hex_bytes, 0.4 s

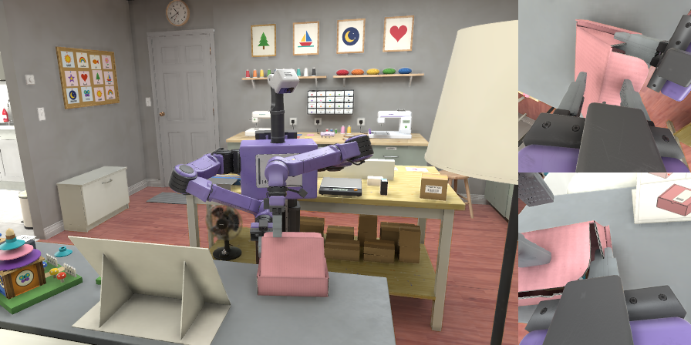R -3 587 1185, -7 41 -91, -100 -2 7, 2. L 50 508 1178, -2 97 -24, 7 24 97, 54. Base. Camera 1465, -1 25 97, 100 2 0

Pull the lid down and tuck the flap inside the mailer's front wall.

80888763D83F754812C9C8088037FE7F37FE8096D2800800800
